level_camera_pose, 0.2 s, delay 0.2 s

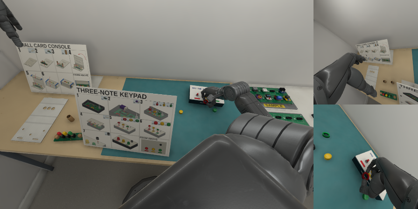R 281 588 464, 1 100 0, -32 0 95, 12, tips 18 28 107, 18 65 107, 7 45 64, -10 42 57, -22 41 52. L -400 176 388, -1 100 0, 57 0 -82, 96, tips 15 12 123, 21 -106 124, 4 -106 125, -13 -107 122, -28 -104 102. Base. Head -35 52. Camera 643, 0 79 61, 100 0 0
R570647366501600500468500595012t500500500i500500500m500500500r500500500l500500500 L400544347499600500557500418096t500500500i500500500m500500500r500500500l500500500 B500500500 E500500

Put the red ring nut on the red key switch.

R563645382501600500490500599000t500502499i500497499m500500501r500499500l501500501 L400544347500600500557500418096
